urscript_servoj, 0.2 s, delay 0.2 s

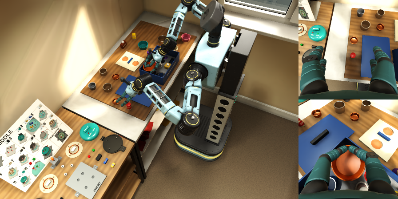R joints 109 19 -115 120 -134 48 -6, 447 83 101, 53 47 -71, 66 -75 0, 0, tips 19 -8 131, 19 8 131, -19 49 132, -19 -49 132. L joints 85 114 -68 136 -94 67 -60, 403 417 211, 61 5 -79, 9 -100 0, 112, tips 19 66 131, 19 -66 131, -19 -66 131, -19 66 131. Torso joints 618. Base. Camera -178 1031 1316, 32 -47 -82, -88 -47 -7
servoj([1.9060, 0.3284, -2.0144, 2.0980, -2.3417, 0.8326, -0.0974]) # right
rq_move(254) # right
set_thumb([0.019, -0.008, 0.131]) # right
set_index([0.019, 0.008, 0.131]) # right
set_middle([-0.019, 0.049, 0.132]) # right
set_ring([-0.019, -0.049, 0.132]) # right
servoj([1.4921, 1.9975, -1.1951, 2.3749, -1.6470, 1.1734, -1.0390]) # left
rq_move(0) # left
set_thumb([0.019, 0.066, 0.131]) # left
set_index([0.019, -0.066, 0.131]) # left
set_middle([-0.019, -0.066, 0.131]) # left
set_ring([-0.019, 0.066, 0.131]) # left
set_torso([0.618])
set_base([0.000, 0.000, 0.0000])

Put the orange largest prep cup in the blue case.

servoj([1.8139, 0.3062, -2.0604, 2.0693, -2.4787, 0.8343, -0.0372]) # right
rq_move(255) # right
set_thumb([0.019, -0.008, 0.132]) # right
set_middle([-0.019, 0.046, 0.132]) # right
set_ring([-0.019, -0.045, 0.132]) # right
servoj([1.4923, 1.9983, -1.1955, 2.3755, -1.6470, 1.1727, -1.0392]) # left
set_base([0.000, 0.000, 0.0001])
